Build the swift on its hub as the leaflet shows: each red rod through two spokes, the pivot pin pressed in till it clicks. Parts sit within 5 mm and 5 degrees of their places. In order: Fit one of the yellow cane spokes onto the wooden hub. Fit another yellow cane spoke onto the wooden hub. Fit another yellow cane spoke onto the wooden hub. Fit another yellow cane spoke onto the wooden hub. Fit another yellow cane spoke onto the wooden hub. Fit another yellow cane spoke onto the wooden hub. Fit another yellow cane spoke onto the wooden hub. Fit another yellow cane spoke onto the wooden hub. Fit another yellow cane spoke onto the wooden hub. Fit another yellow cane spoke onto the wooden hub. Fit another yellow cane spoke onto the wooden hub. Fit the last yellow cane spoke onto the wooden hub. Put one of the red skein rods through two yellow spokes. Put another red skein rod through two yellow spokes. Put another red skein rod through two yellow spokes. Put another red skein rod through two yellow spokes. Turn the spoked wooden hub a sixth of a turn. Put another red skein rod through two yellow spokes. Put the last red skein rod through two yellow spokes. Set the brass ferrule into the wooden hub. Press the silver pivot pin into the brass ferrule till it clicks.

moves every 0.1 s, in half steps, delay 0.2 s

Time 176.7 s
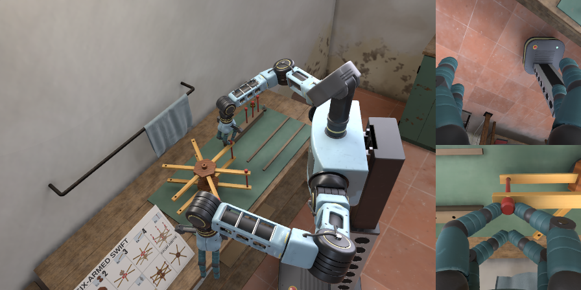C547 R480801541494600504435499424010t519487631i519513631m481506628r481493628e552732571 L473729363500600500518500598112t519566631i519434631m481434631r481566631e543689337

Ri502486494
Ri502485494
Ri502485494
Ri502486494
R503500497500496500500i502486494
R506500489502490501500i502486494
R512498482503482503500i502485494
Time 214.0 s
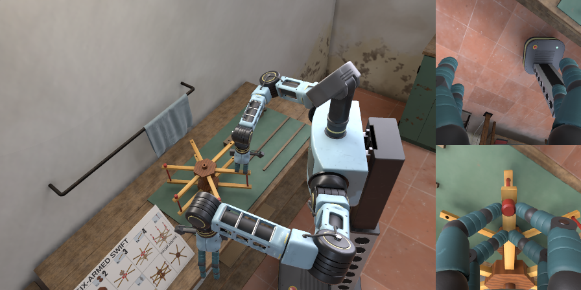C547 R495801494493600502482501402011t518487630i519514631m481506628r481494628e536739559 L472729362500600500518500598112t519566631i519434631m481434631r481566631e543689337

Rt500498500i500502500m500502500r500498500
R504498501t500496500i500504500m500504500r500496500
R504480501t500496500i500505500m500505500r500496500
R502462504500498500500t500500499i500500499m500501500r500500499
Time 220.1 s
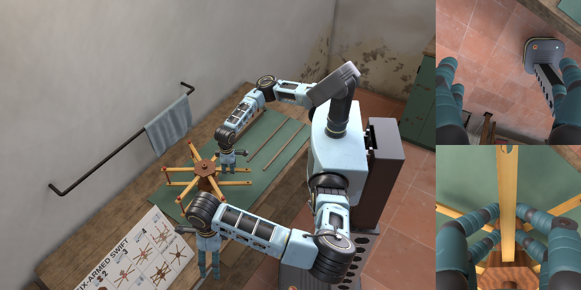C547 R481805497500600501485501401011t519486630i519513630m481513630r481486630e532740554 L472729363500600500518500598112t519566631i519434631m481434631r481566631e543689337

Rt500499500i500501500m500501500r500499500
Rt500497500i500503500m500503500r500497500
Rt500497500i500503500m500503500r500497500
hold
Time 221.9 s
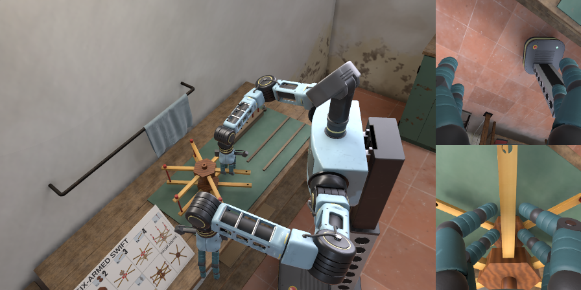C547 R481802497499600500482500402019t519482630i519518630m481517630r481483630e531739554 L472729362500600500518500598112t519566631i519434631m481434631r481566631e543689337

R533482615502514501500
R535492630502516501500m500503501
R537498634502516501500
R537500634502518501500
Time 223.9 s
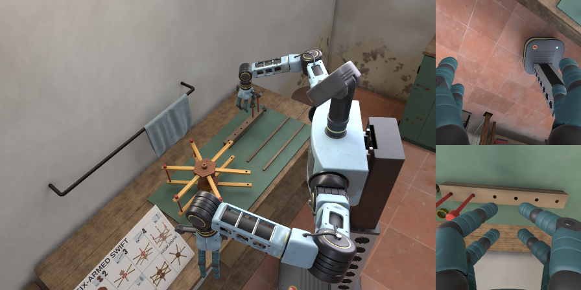C547 R507799598495600502441499419023t519480631i519519631m481519631r481481631e583729578 L473729363500600500518500598112t519566631i519434631m481434631r481566631e543689337

R523508579502508501500
R514506545
R506502521
hold
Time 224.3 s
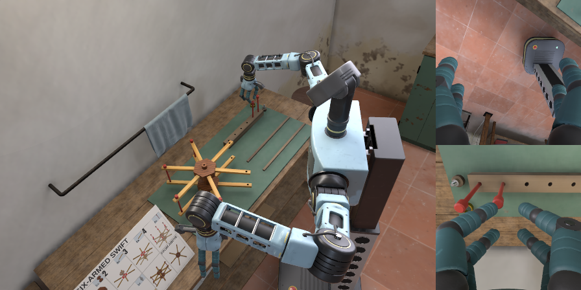C547 R512801616495600503436499423023t519480631i519519631m481519631r481481631e581730578 L473729363500600500518500598112t519566631i519434631m481434631r481566631e543689337

hold
hold
hold
hold
R500498497
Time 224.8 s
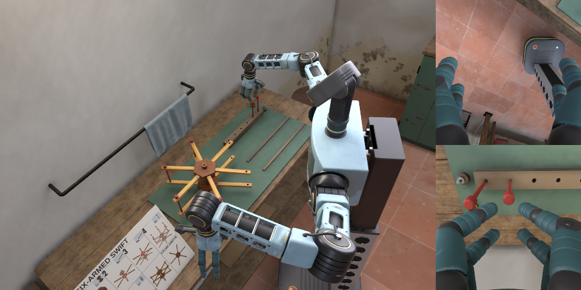C547 R513801619495600504435500424023t519480631i519519631m481519631r481481631e580730578 L473729363500600500518500598112t519566631i519434631m481434631r481566631e543689337

R501498496
hold
hold
R501498498
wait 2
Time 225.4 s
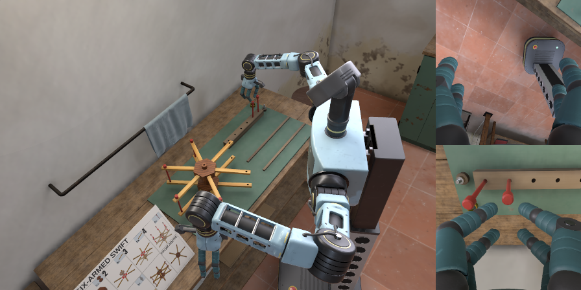C547 R513801619495600504435500424023t519480631i519519631m481519631r481481631e580730578 L473729363500600500518500598112t519566631i519434631m481434631r481566631e543689337

R501516498500500503500
R503534500501500506500
R504540498
R503534500t500505500i500496500m500495500r500505500
R503522500499500502500
R501512498t500505500r500505500
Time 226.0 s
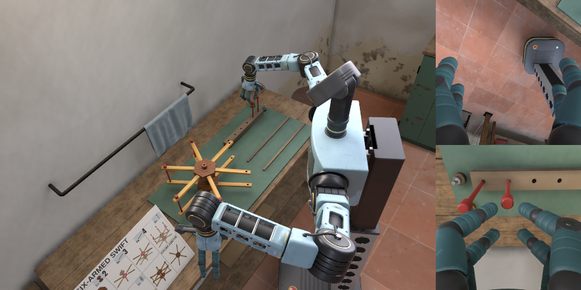C547 R513805619493600504435498424023t519480631i519519631m481519631r481481631e580731577 L473729363500600500518500598112t519566631i519434631m481434631r481566631e543689337

Rt500505500i500496500m500495500r500505500
Ri500496500
Rt500502499i500498499m500498499r500503499
R503496500t500505498i500492497m500494497r500507497
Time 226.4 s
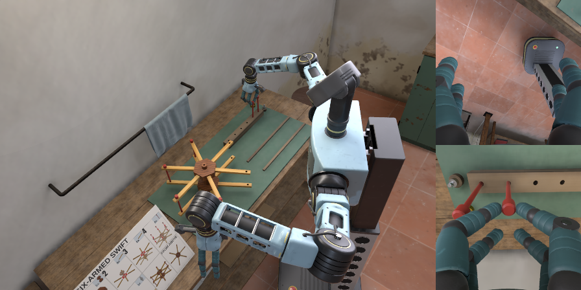C547 R513808619492600503435498424014t519486631i519516631m481514631r481486631e579732577 L473729363500600500518500598112t519566631i519434631m481434631r481566631e543689337

R503478500t500508496i500486494m500489495r500512494
R504454498t500509496i500486494m500489495
R504420498t500509496i500485494m500491496r500509496
R505394491500502500500r500507497
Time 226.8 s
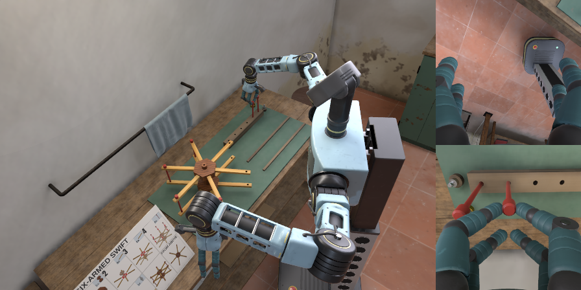C547 R513808619492600503435498424011t519487631i519515631m481508629r481493629e579731577 L473729363500600500518500598112t519566631i519434631m481434631r481566631e543689337

R501388464500506500500
R496398432500512500500
R491420397500518500500
R488438376500522500500
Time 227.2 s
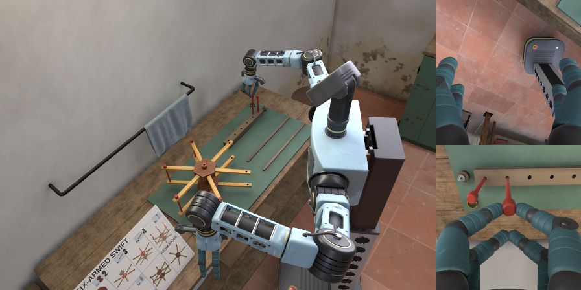C547 R513793618492600504435498424011t519488630i519514630m481506628r481494628e583728578 L473729363500600500518500598112t519566631i519434631m481434631r481566631e543689337

R487450362498526499500
R486456356498526499500
R486458354498526499500
R484458355498526499500
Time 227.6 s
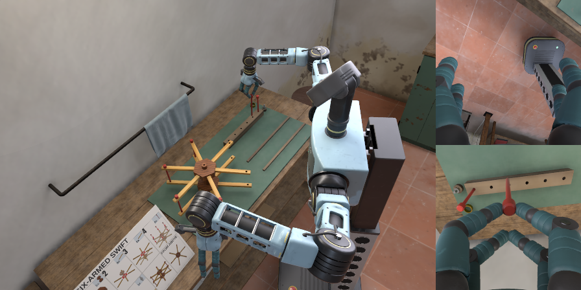C547 R511781600492600505426498432011t519488630i519514630m481506628r481494628e589725577 L473729363500600500518500598112t519566631i519434631m481434631r481566631e543689337

R486458356498526499500
R486458356498526499500
R487458355497526497500
R487458355497526497500
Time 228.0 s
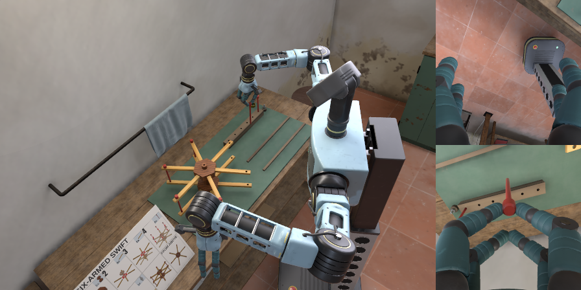C547 R508774576494600507417499444011t519488630i519514630m481506628r481494628e588725577 L473729363500600500518500598112t519566631i519434631m481434631r481566631e543689337

R484458355498526499500e417506497 Le500500500
R484460355498526499500
R486466354498526499500
R487474352498526499500
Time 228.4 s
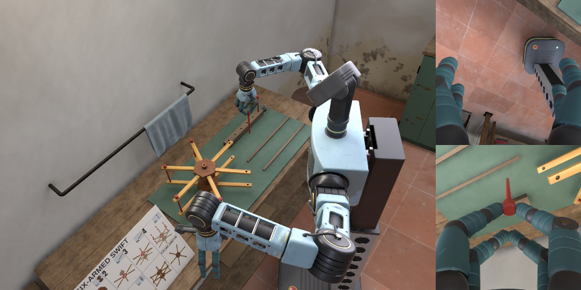C547 R506767553496600507410499457011t519488630i519514630m481506628r481494628e578727578 L473729363500600500518500598112t519566631i519434631m481434631r481566631e543689337

R485486351498528499500
R487496349498528499500e378500454
R485502348497526500500e381484443
R489506353497526500500e392464437 Le500496500
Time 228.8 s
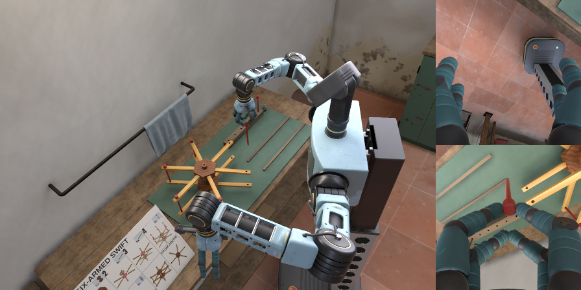C547 R503763529497600508404500471011t519488630i519514630m481506628r481494628e559727574 L473729363500600500518500598112t519566631i519434631m481434631r481566631e543689337

R491506376497522500500e410466439
R495504405498518499500
R497502443
hold
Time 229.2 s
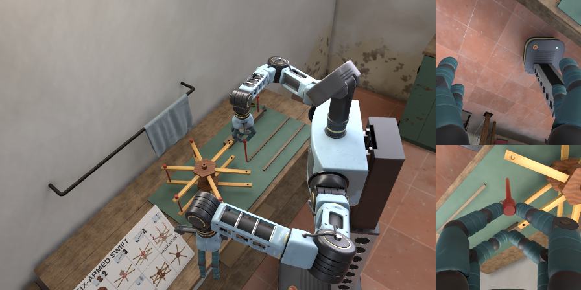C547 R500763505499600508401500485011t519488630i519514630m481506628r481494628e541723565 L472729362500600500518500598112t519566631i519434631m481434631r481566631e543689337

R502502491
hold
R503500500499500502500
hold
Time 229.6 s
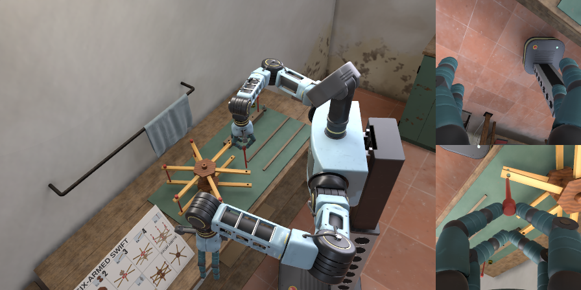C547 R499764498500600508401500490011t519488630i519514630m481506628r481494628e536722560 L472729362500600500518500598112t519566631i519434631m481434631r481566631e543689337

R502502494502500501500
R501506483506500502500e483492483
R501512480509500502500e478482477
R501516486e484482482
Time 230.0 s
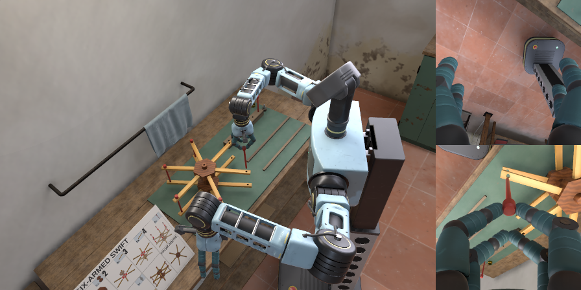C547 R499764498499600507400500490011t519488630i519514630m481506628r481494628e536722560 L473729362500600500518500598112t519566631i519434631m481434631r481566631e543689337

R502520494e494492492
R502524501
R503532505
R503548505
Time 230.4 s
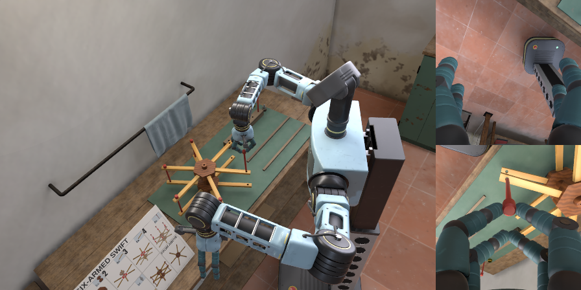C547 R499766495499599512400500490011t519488630i519514630m481506628r481494628e533720557 L472729362500600500518500598112t519566631i519434631m481434631r481566631e543689337

R505570507
R504596508
R504608508e505540504
R504604508
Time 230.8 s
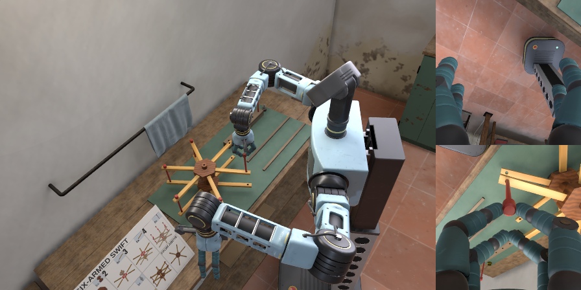C547 R499774496499599511400500490011t519488630i519514630m481506628r481494628e533723558 L473729363500600500518500598112t519566631i519434631m481434631r481566631e543689337

R504578508
R503546505
hold
hold
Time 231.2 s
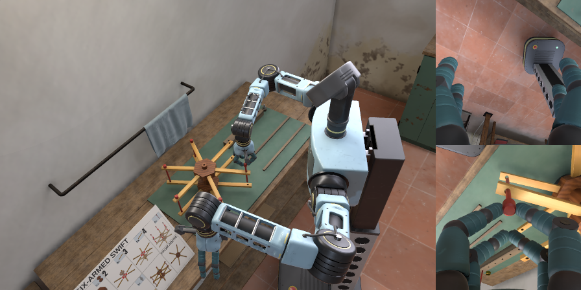C547 R499791497499599512400500490011t519488630i519514630m481506628r481494628e534730559 L472729363500600500518500598112t519566631i519434631m481434631r481566631e543689337

hold
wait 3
R505498504
hold
hold
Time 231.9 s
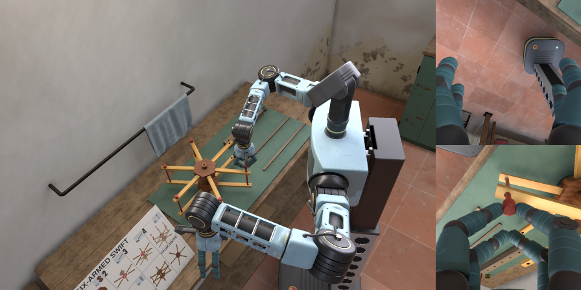C547 R499793497498599511400500490011t519488630i519514630m481506628r481494628e534731559 L472729362500600500518500598112t519566631i519434631m481434631r481566631e543689337

hold
hold
R502506501502500501500
R502512501503500500500
R502520501
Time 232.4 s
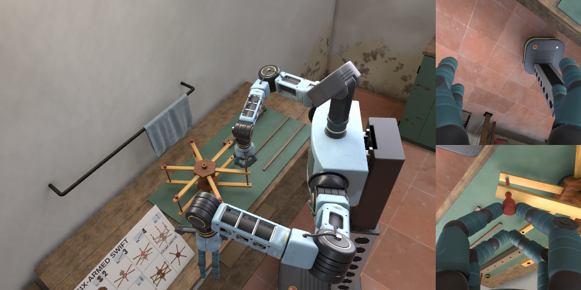C547 R500793497498599511400500490011t519488630i519514630m481506628r481494628e535731559 L473729362500600500518500598112t519566631i519434631m481434631r481566631e543689337

R503524503
R503528503
R503528503
R503522505496500502500
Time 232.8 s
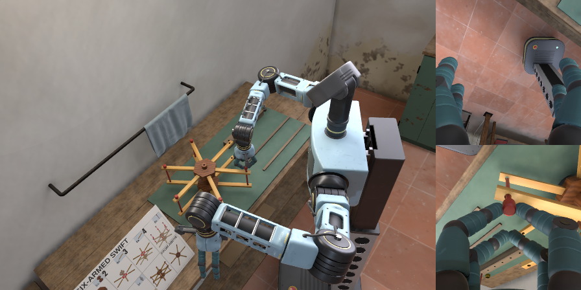C547 R499796497499599513400500490011t519488630i519514630m481506628r481494628e534732558 L472729362500600500518500598112t519566631i519434631m481434631r481566631e543689337

R504516508492500504500
R504512511487500503500t500508497i500484493
R504508511487500503500
hold
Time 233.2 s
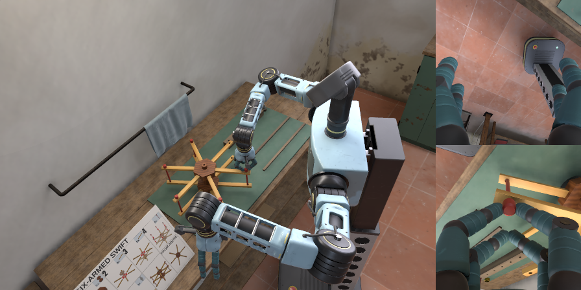C547 R499800498498599511400499490011t519488630i519514630m481506628r481494628e535734559 L472729362500600500518500598112t519566631i519434631m481434631r481566631e543689337

R502502504
hold
hold
hold
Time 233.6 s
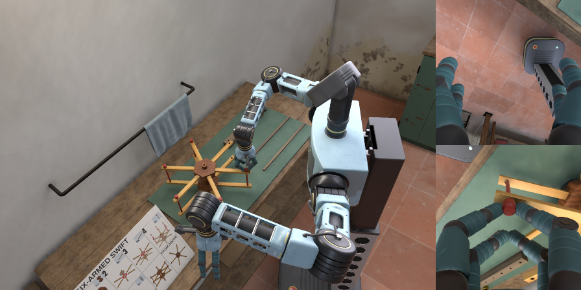C547 R500801499497600506401498490011t519488630i519514630m481506628r481494628e538734562 L473729363500600500518500598112t519566631i519434631m481434631r481566631e543689337

hold
Rt500504499i500492497m500496499r500504499
R502502501t500499500i500499500m500501500r500501500
Rt500498500i500502500m500502500r500498500
R503498500t500496500i500504500m500504500r500496500
R504480501t500496500i500505500m500504500r500495500
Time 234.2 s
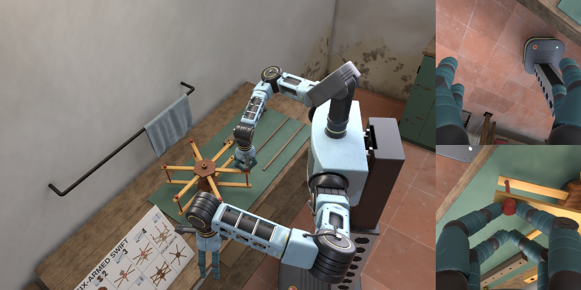C547 R500801499497600506401498490012t519487631i519515630m481507629r481494629e538734562 L473729363500600500518500598112t519566631i519434631m481434631r481566631e543689337

R505462507
R507452532500494500500t500498500i500501500m500506501r500493501
R512454564500488500500m500507502r500493502
R518468601500484500500t500499500r500493502
